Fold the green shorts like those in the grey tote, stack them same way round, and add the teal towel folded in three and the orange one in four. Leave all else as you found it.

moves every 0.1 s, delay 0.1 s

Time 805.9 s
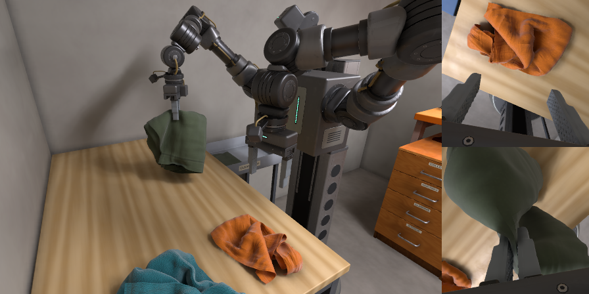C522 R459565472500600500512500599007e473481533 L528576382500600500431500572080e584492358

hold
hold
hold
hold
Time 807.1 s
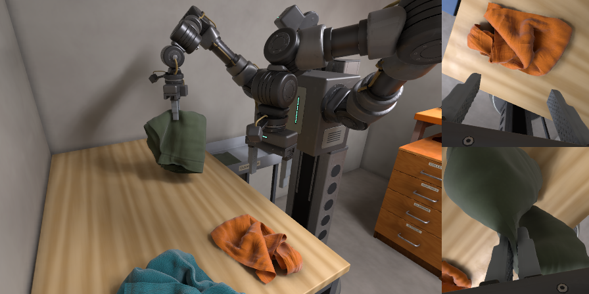C522 R459565472500600500512500599007e473481533 L528576382500600500431500572080e584492358

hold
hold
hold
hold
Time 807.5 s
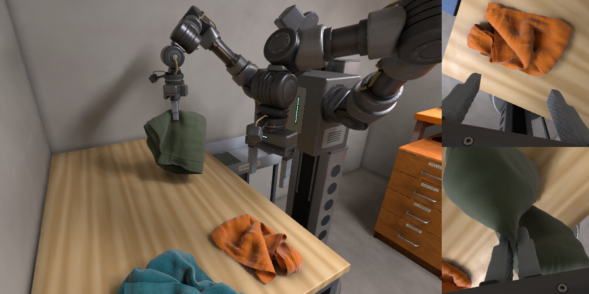C522 R459565472500600500512500599007e473481533 L528576382500600500431500572080e584492358

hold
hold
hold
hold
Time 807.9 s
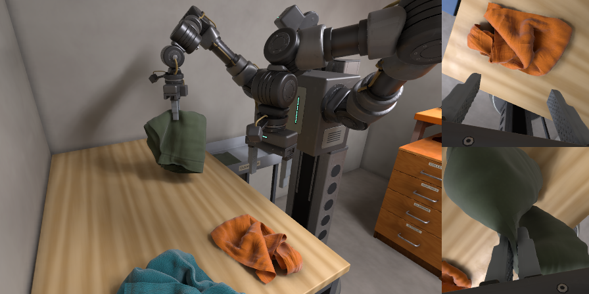C522 R459565472500600500512500599007e473481533 L528576382500600500431500572080e584492358

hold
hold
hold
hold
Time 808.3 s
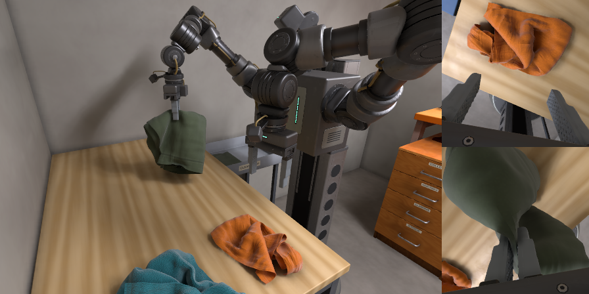C522 R459565472500600500512500599007e473481533 L528576382500600500431500572080e584492358

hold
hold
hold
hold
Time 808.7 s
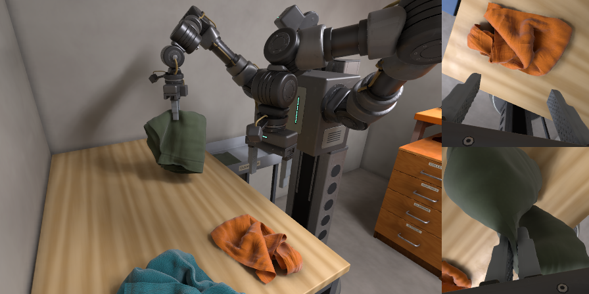C522 R459565472500600500512500599007e473481533 L528576382500600500431500572080e584492358

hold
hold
B500500498
B500500492
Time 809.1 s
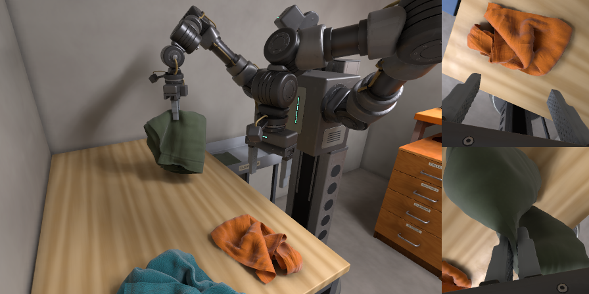C522 R459565473500600500513500599007e473481533 L528576382500600500431500572080e584492358

B500500482
B500500470
R500499502 B500500459
L499499502 B500500450
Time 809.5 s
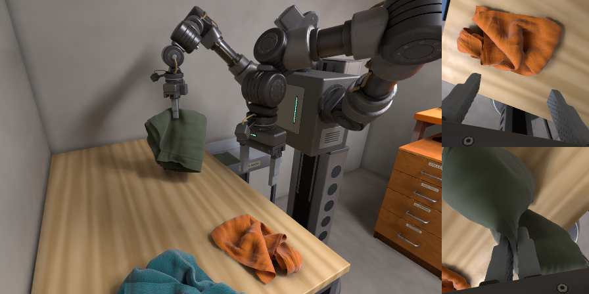C522 R457565483499600500520500598007e476481542 L519576387500600500437500577080e573492359

R500499502 B500500442
L499499501 B500500435
R500499501 B500500428
L500500501 B500500424
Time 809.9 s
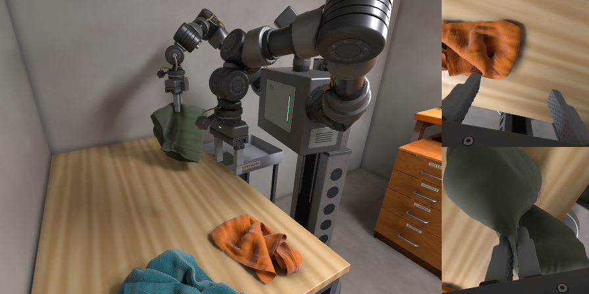C522 R456565508500600500538500592007e486481563 L499576402500600500452500588080e546492364

B500500420
R501499501500501500500 B500500418
B500500419
B500500419
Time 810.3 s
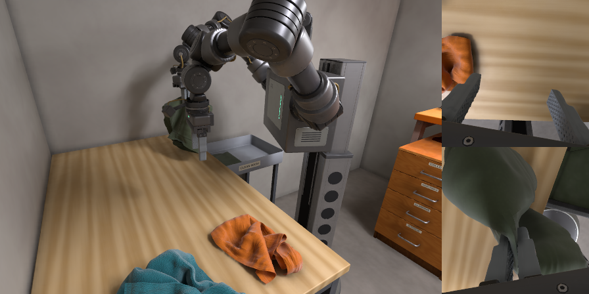C522 R462565539500600500560500580007e504481585 L479576426500600500475500597080e516492378

B500500423
B500500428
B500500434
B500500441
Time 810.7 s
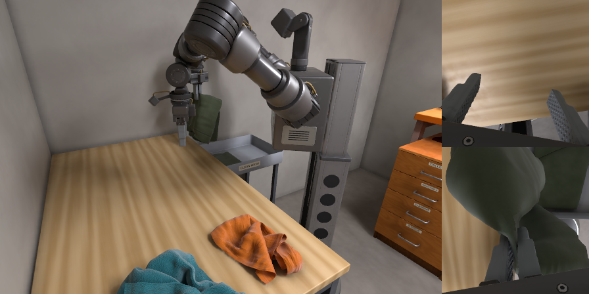C522 R474565565500600500575500566007e525481601 L466576451500600500496500600080e491492396

B500500449
R500499499 B500500458
B500500469
R500499498 L500500498 B500500480
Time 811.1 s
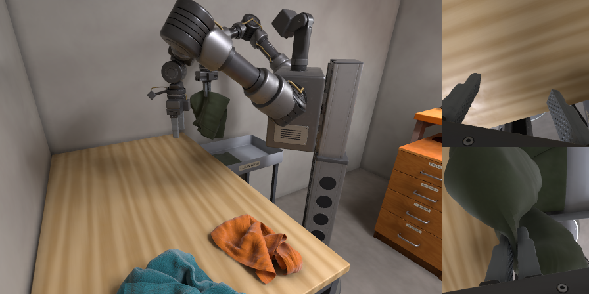C522 R483565580500600500583500556007e539481609 L461576467500600500509500600080e479492410

B500500490
R499499498
hold
L501500499
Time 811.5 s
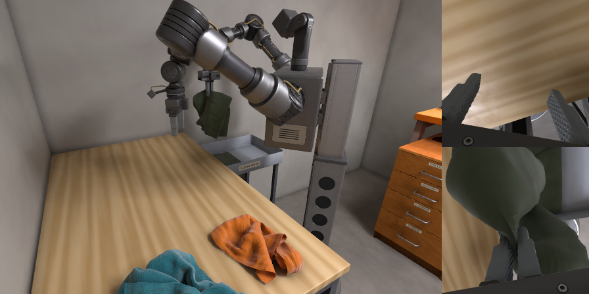C522 R484565581500600500584500554007e540481609 L460576469500600500511500599080e478492411

R501499500500500500500
hold
hold
hold
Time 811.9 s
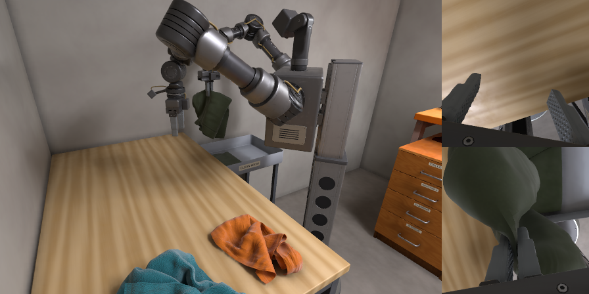C522 R485565581500600500584500554007e540481609 L460576469500600500511500599080e478492411

hold
hold
hold
hold
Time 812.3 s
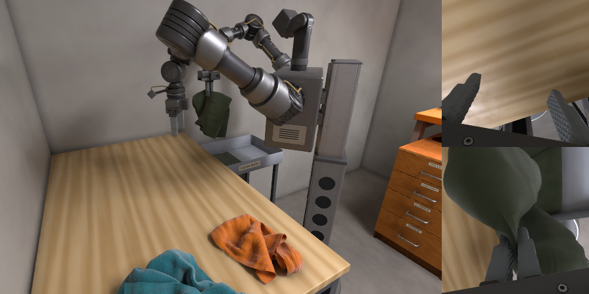C522 R485565581500600500584500554007e540481609 L460576469500600500511500599080e478492411

hold
hold
hold
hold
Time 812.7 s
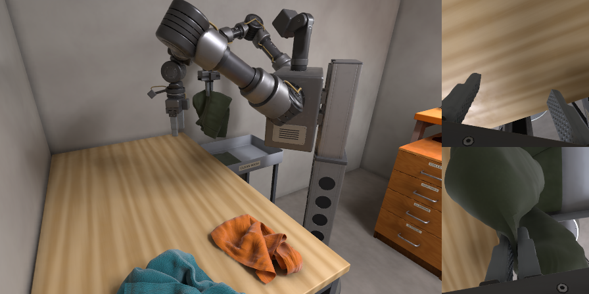C522 R485565581500600500584500554007e540481609 L460576469500600500511500599080e478492411

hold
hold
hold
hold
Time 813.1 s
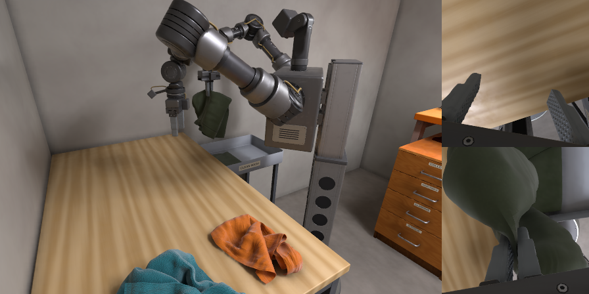C522 R485565581500600500584500554007e540481609 L460576469500600500511500599080e478492411

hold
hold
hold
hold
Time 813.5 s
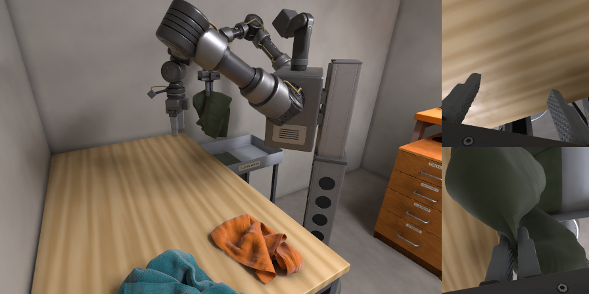C522 R485565581500600500584500554007e540481609 L460576469500600500511500599080e478492411

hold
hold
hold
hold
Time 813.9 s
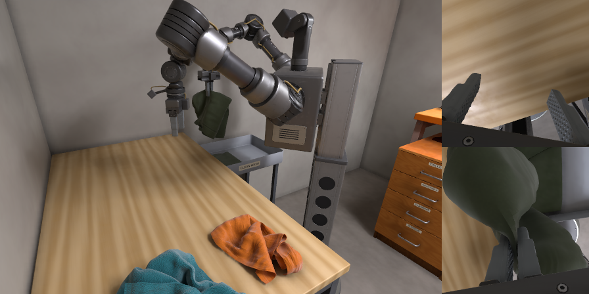C522 R485565581500600500584500554007e540481609 L460576469500600500511500599080e478492411

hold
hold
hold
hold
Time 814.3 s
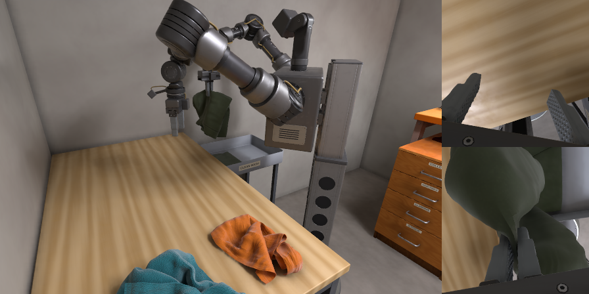C522 R485565581500600500584500554007e540481609 L460576469500600500511500599080e478492411

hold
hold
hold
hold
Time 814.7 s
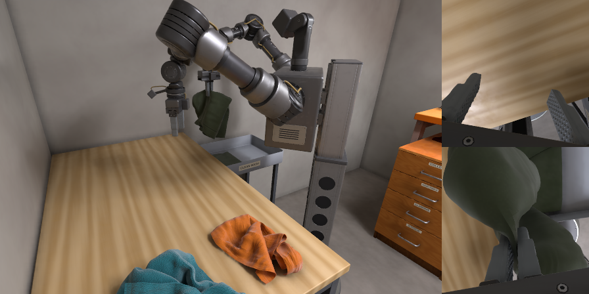C522 R485565581500600500584500554007e540481609 L460576469500600500511500599080e478492411

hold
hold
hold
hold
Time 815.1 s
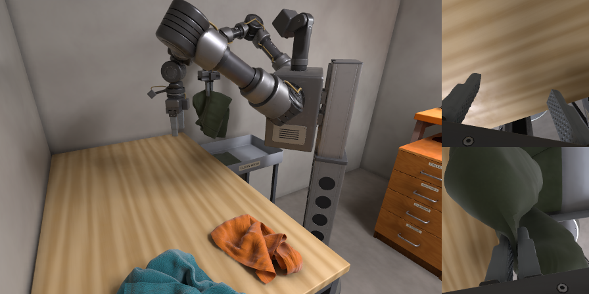C522 R485565581500600500584500554007e540481609 L460576469500600500511500599080e478492411

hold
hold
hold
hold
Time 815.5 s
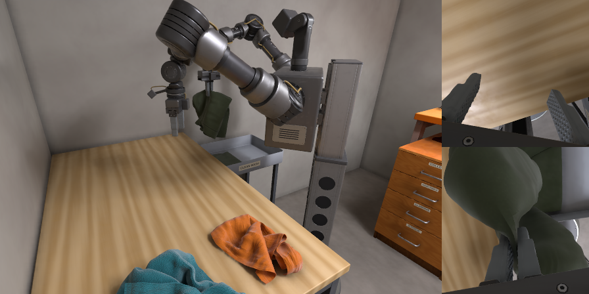C522 R485565581500600500584500554007e540481609 L460576469500600500511500599080e478492411

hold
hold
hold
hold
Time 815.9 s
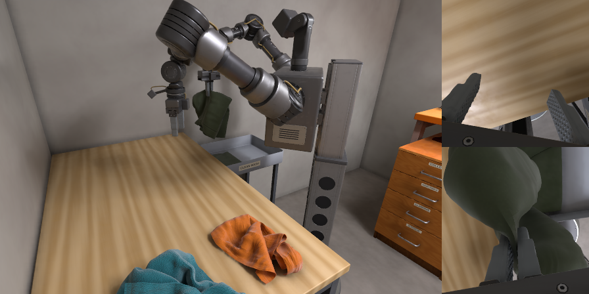C522 R485565581500600500584500554007e540481609 L460576469500600500511500599080e478492411

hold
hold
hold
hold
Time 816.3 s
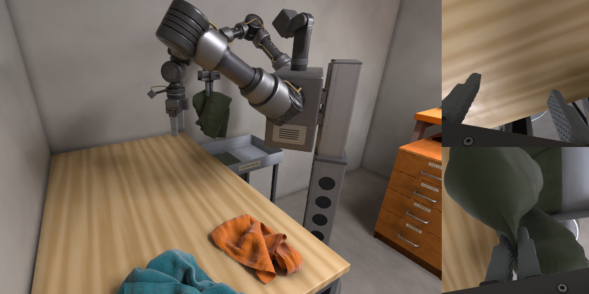C522 R485565581500600500584500554007e540481609 L460576469500600500511500599080e478492411

R493513496499500502500
R487526493497501504500
R483534492497501505500
R483533493497501506500
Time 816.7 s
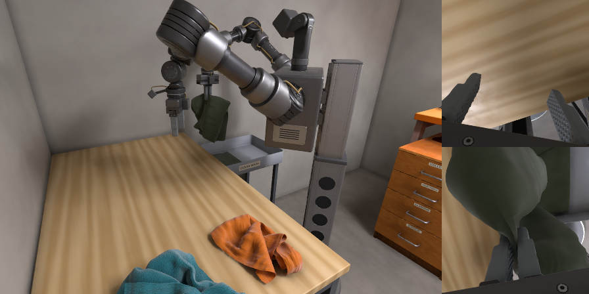C522 R480573579496600498584505554007e536487611 L460576469500600500511500599080e478492411

R485532492497501506500
R488531493496501506500
R489531494496501506500e490521509
R491530496497501506500e491520509
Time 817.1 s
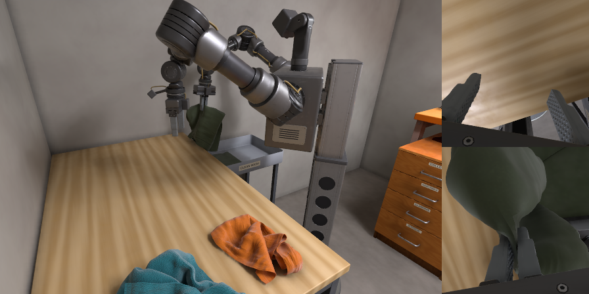C522 R475586576488599493584514553007e531496615 L460576469500600500511500599080e478492411

R492530496497501505500e491520507
R494530496497500504500
R494531497498500503500
R495530498499501503500
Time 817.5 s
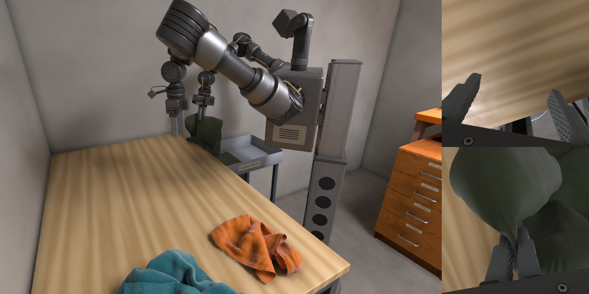C522 R472598575483598490583519552007e528502617 L460576469500600500511500599080e478492411

R495529498498501503500
R497527498498501503500
R497525498498501503500
R499522499499501503500e495516503
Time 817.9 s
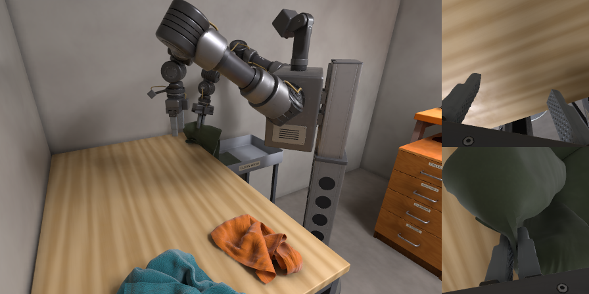C522 R470609574480597489583523550007e524511619 L460576469500600500511500599080e478492411

R501518500e497511502
R504515502500500500500e498508502
R508513504e500507504
R511512506500500499500
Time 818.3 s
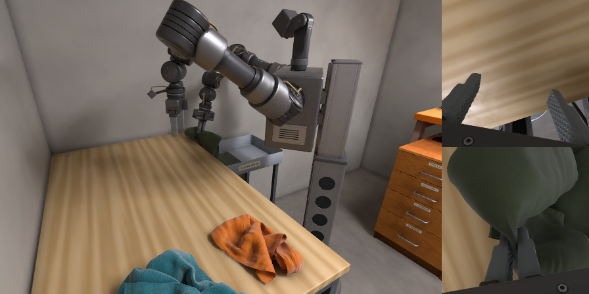C522 R471617575479597489583524550007e523517620 L460576469500600500511500599080e478492411

R514511507500500499500
R515511509501500498500
R516511509
R516511509501500498500e505511511
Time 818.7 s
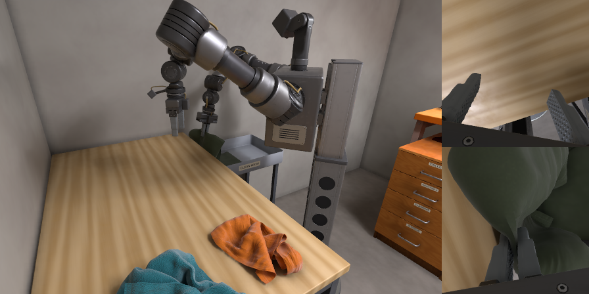C522 R477622578481598490584522550007e524519624 L460576469500600500511500599080e478492411

R516511508e506515513
R516511509501500498500e506514512
R516511509501500498500
R517511510501500498500
